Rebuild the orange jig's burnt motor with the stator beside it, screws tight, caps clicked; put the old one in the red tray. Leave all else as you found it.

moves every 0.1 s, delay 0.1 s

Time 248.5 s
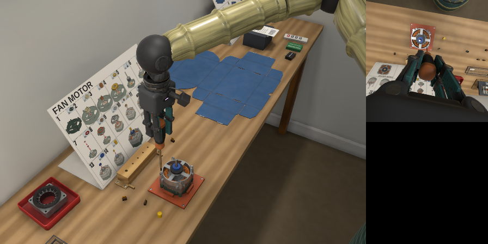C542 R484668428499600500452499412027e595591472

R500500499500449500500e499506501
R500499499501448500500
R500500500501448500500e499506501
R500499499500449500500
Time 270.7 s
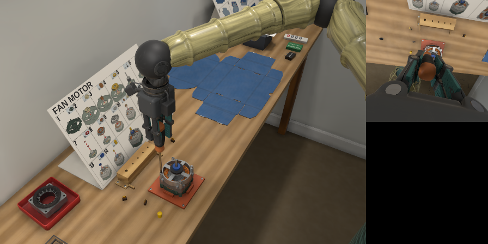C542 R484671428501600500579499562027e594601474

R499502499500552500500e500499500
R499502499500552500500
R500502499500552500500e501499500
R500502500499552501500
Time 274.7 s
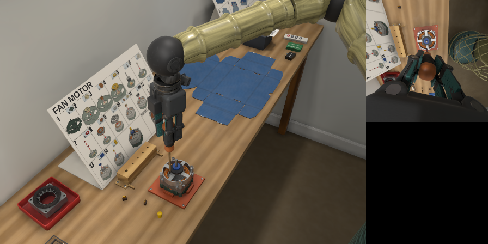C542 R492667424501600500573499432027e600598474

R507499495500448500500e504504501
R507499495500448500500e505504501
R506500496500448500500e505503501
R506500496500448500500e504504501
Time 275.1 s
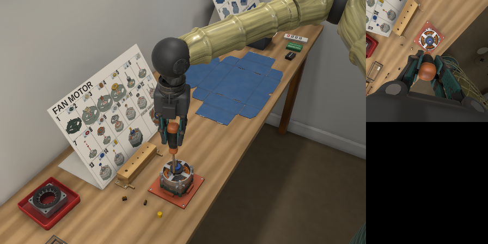C542 R494666422500600500600500503027e602600475

R507499495500449500500e505504501
R507499495500451500500e503503500
R506499496500456499500e503504501
R504500496500463499500
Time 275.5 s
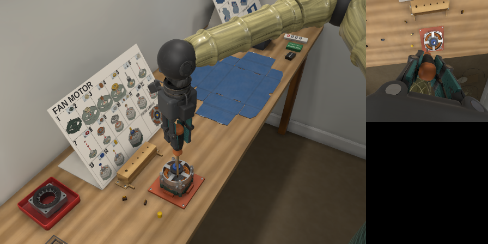C542 R497666420500600500571500570027e604602475

R503503497500474500500
R502504498500485500500
R501502499500494500500
R500500499500498500500
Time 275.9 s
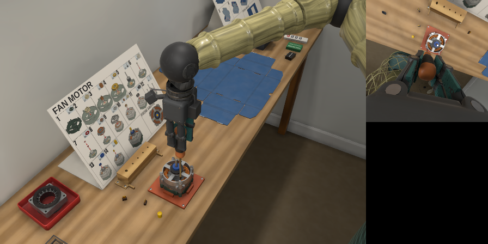C542 R499668419501600500543499590027e604602475

hold
hold
R500502500
R500505499
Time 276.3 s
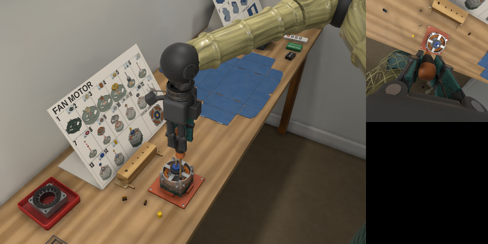C542 R499668419501600500542499591027e604602475

R500507499500500501500
R500506499500504501500
R500504499500521500500e499501500
R500502499500539500500e499501500
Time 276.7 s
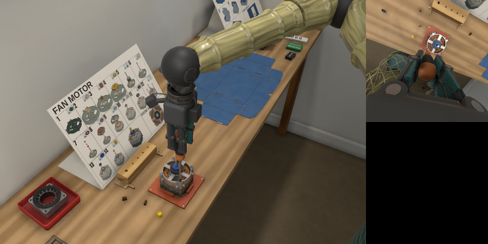C542 R499670419500600501548500588027e604603475

R499502500500548500500
R499502500499550500500e500499500
R500502500500551500500
R500502500500553500500e500500500
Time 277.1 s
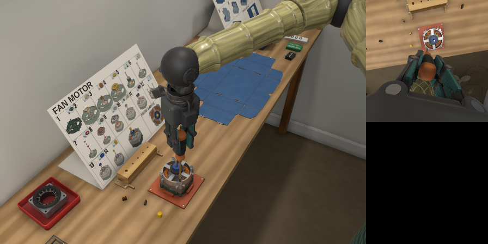C542 R498670419500600500594500535027e604602475

R500502500500553500500
R499502500500552499500e498499500
R499502500500553499500
R500503500500553500500e501498500
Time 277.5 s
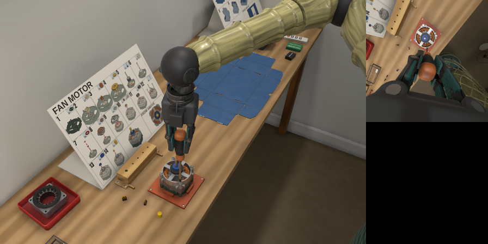C542 R498670419501600500591499458027e604601475

R500503500500552500500
R500503500500552500500e500499500
R500503500499553500500
R500503500499553500500e502500500
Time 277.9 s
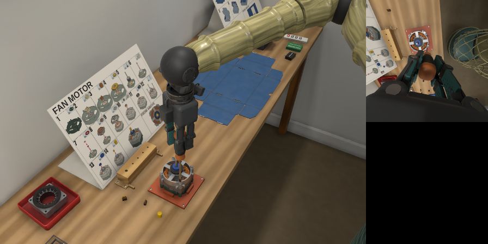C542 R498670420500600500535500406027e604599475

R500503499500553500500
R500503499500552500500e501498500
R500503500499551500500
R500503500499550500500e501500500
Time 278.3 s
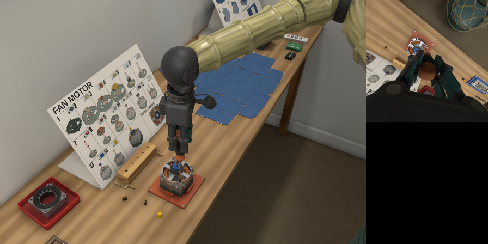C542 R498670420500600500459500409027e605598474

R500503499500550500500
R500503499500550500500e500500500
R500503499499550500500
R500503500499551500500e501500500
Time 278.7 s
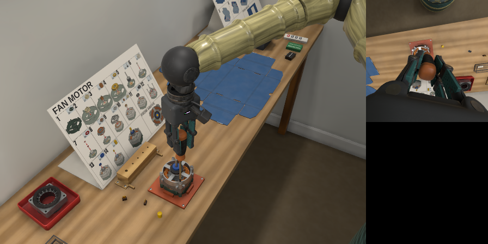C542 R499670420500600500408500462027e605597474

R500503499499551500500
R500501499500542500500
R500495499500523500500e502498500
R500491499500501500500e501501500
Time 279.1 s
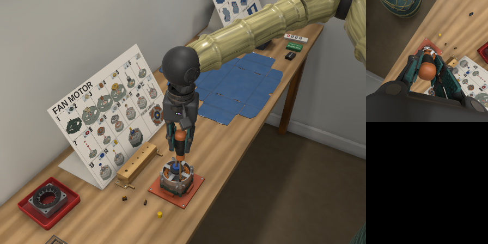C542 R499670420500600500403500526027e605596474

R500493500500479500500e501501500
R500497500500463500500e500501500
R499499500500454500500
R499500499500451500500e500503501
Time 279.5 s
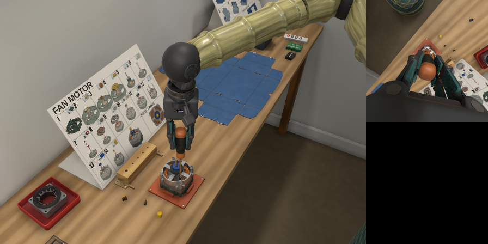C542 R499668420500600499401500489027e605596474

R500500499500449500500
R500500500500449500500e500505501
R499499500501448500500
R499500499501448500500e498504501
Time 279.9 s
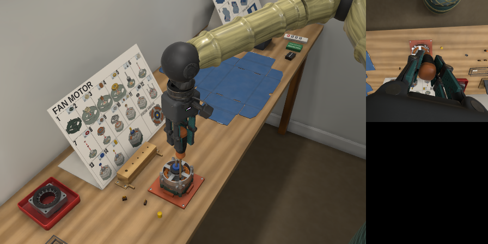C542 R499668420500600499436499423027e605598474

R500499499500449500500
R500500499500448500500e500505501
R500499499500448500500
R500500499500449500500
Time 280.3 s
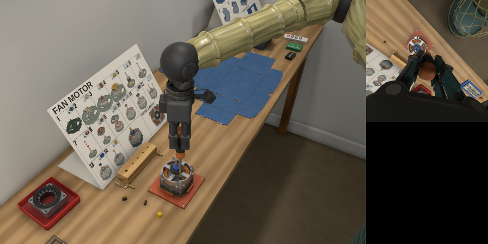C542 R498668420501600499510499400027e605599475

R499499499500449500500e498502500
R499499499500449500500
R500500499500449500500e500504501
R500500499500448501500
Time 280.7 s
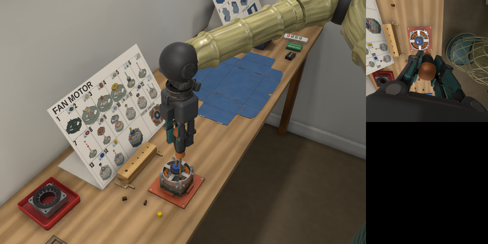C542 R498668420501600500576499435027e604600475

R500500499500448501500e502505501
R500499499501448500500
R501500499501449500500e499504500
R500499499500448500500
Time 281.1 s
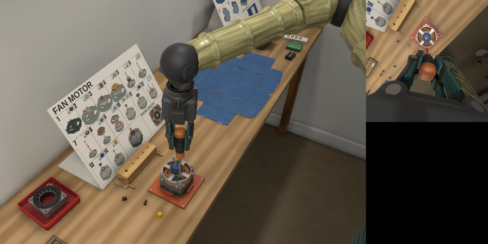C542 R498668419501600501600499508027e604602475

R501500499500448500500e502505501
R500500500500449500500
R500500500500449500500
R500499500500448500500e500504500
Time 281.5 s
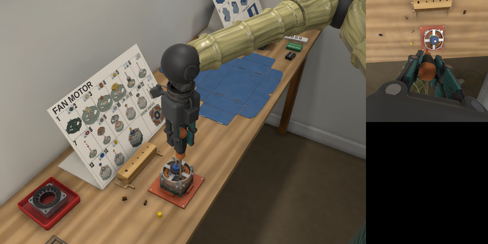C542 R499668419500600500565500576027e605602475

R501499499500457500500
R500500499500477500500
hold
hold
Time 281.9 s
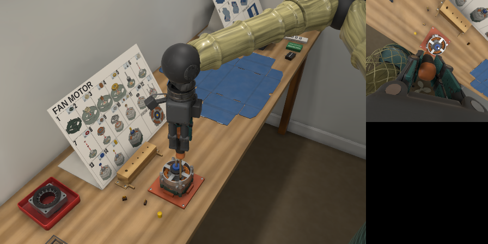C542 R499668419500600500520500598027e605604475

R500499500500500500500
hold
hold
R500502499
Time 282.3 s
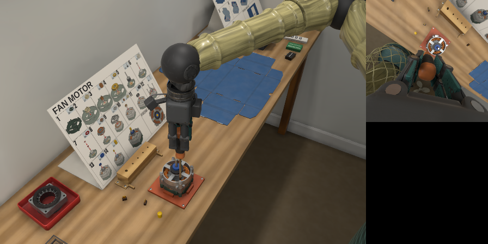C542 R499668420500600500520500598027e605604475

R501504498
R501506498
R500506499501503500500
R500504499500521500500
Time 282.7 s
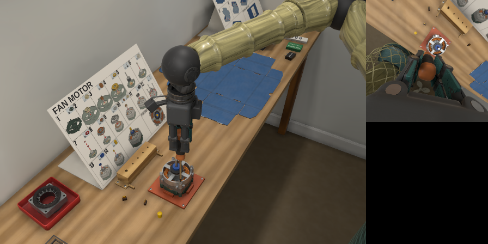C542 R499670419500600501521499598027e605604475

R500502500500540500500e499501500
R500502500500548500500
R500502500500550500500e499500500
R500502500500551500500
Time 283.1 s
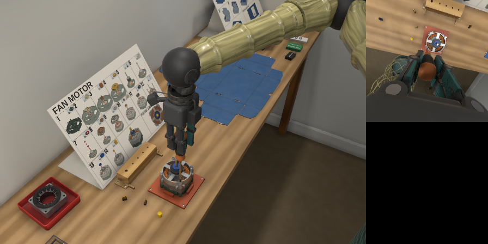C542 R499670419500600501571500571027e605604475

R499502499500551500500e499498500
R499503500500551499500
R499503500500550500500e499499500
R500503500500551500500
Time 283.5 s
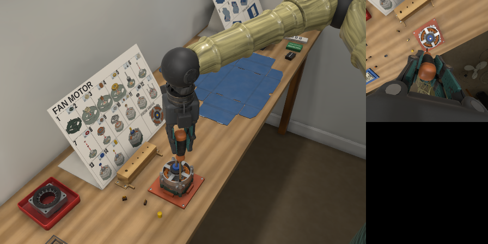C542 R498670419501600500600499503027e604602475

R500503500500551500500e500499500
R500503500500551500500
R500503500500550500500e500500500
R500503500500551499500
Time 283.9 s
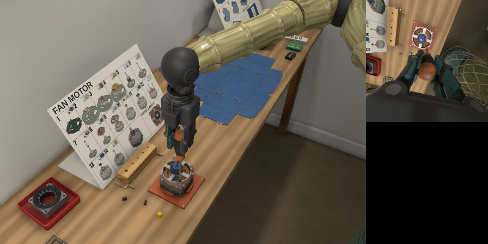C542 R499670419500600500575500433027e604601475

R500503500500551499500e498500500
R500503500500550500500
R500503500500550500500e500500500
R500503500499551500500
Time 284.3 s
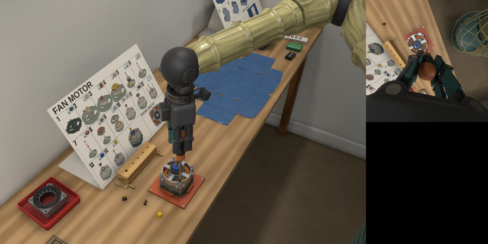C542 R499670419500600500509500400027e605601475

R500503500499551500500e502498500
R501503500500551500500e501500500
R501503499500551500500
R500503500499551499500e500499500
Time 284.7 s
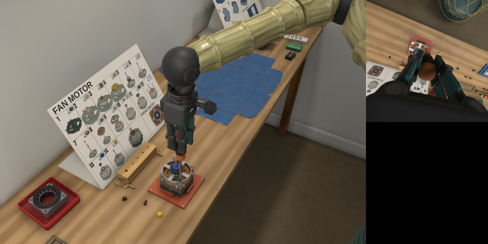C542 R499670419499600500438500422027e605600475

R500503500499551499500
R500503499500551499500e499498500
R501503499500551500500
R501503499500550500500e500499500
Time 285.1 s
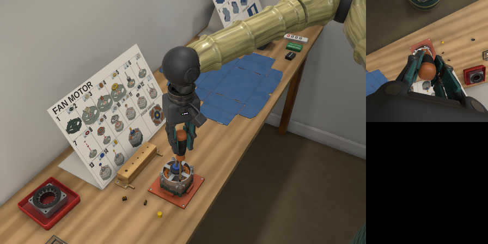C542 R499670419499600500401499487027e605598474

R500499500499535500500
R500493500499515499500
R500491499500492499500
R500494499501472500500e500500500
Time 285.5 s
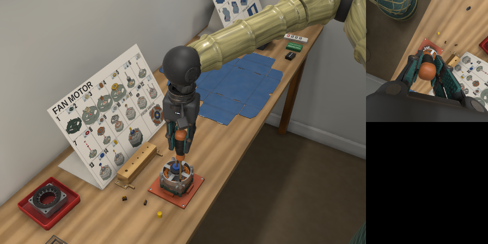C542 R499669420500600499403500525027e605597474

R499498499500459500500e500504501
R499500500500452500500
R499500500500449500500e500504501
R500500499500448500500
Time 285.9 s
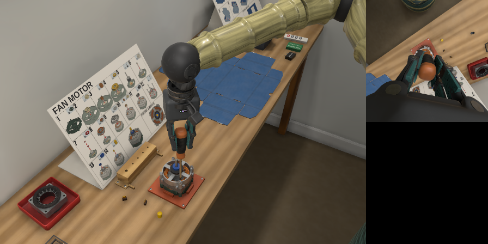C542 R499668420500600499407500463027e605599474

R500500499501449500500e498503500
R499499499501449500500
R499499499500448500500e500504501
R500499500500449500500
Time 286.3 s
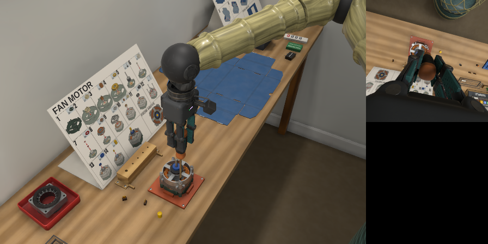C542 R499668419500600500460500408027e605600475

R500500500500449500500e498504500
R500500499500449500500
R500500499501448500500e498504500
R500499499501448500500
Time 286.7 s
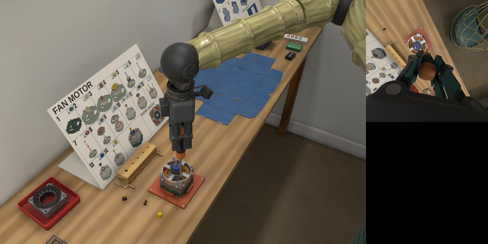C542 R499668420501600500536499407027e605601475

R500500499500448500500e499503500
R500499499500448500500
R500500499500449500500e499503500
R500500499500448500500
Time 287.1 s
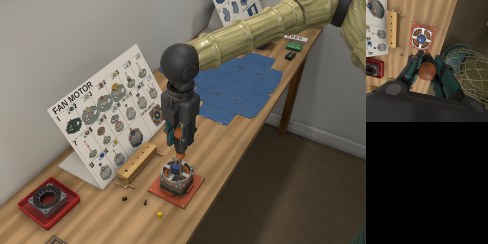C542 R499668419500600500591500460027e604602475

R500500499501449500500e499503500
R500499499501449500500
R500499499500448500500e500503500
R500499499500448500500
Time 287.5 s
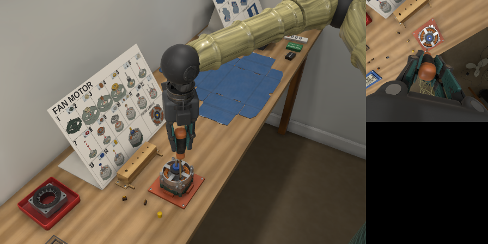C542 R499668419500600501593499535027e604603475

R501500500500449500500e502506501
R500500500500449500500
R500500499500449500500e500503500
R500499499500464500500
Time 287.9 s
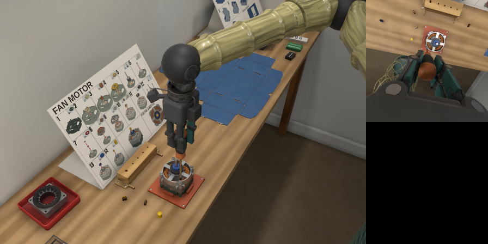C542 R499668419500600500541500591027e605604475

R500499499500485500500
hold
hold
R500503500501500500500
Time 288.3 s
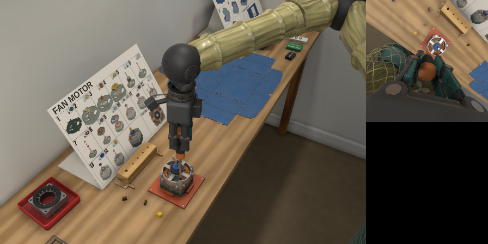C542 R499668419500600500520500598027e605604475

R500505499
R500506499500500499500
R500506499500503499500
R500504500500521500500e499503500
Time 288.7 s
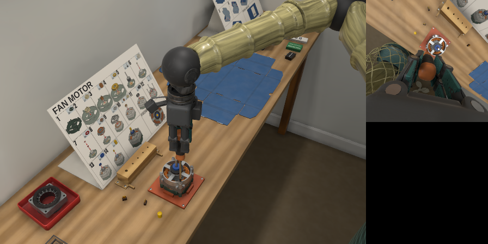C542 R499670419500600501520499598027e604605475

R500503500500540500500e499501500
R500503500500549500500
R500503500500551500500e497499499
R500503500500551500500
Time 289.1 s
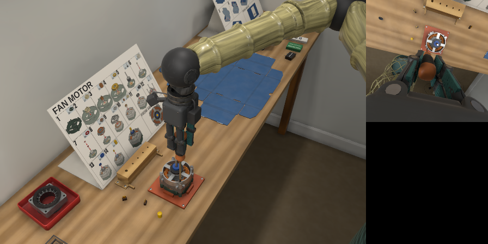C542 R499670419500600501571499571027e604604475

R500503500500550500500e500499500
R500503500500551500500
R500503500500551499500e498500500
R500503500500551499500
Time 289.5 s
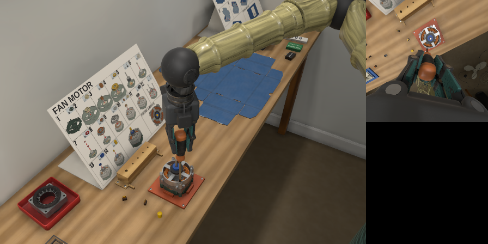C542 R499670419500600501600500503027e604603475

R500503500500551500500e500500500
R500503500500551500500
R500503500500551499500e498501500
R500503500500550499500
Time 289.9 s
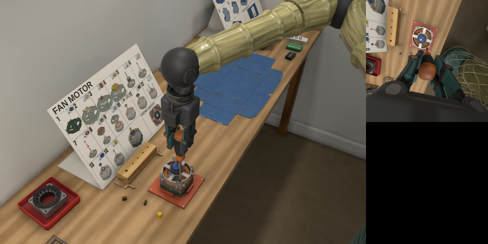C542 R498670419500600500574500433027e604603475

R500503500500550499500
R500503500500551500500e500499500
R501503500500551500500
R500503500500551500500e500500500
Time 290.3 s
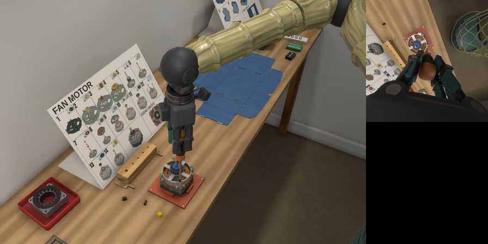C542 R498670419500600500509500400027e605602475

R500503500500551499500
R500503500500550499500e499500500
R501503500500551500500
R501503500500551500500
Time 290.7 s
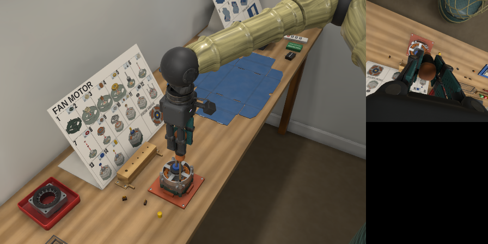C542 R498670419500600500438500422027e605601475

R501503500500550500500e501498500
R500503500500551499500
R500503500500551499500e498500500
R501503499500550500500
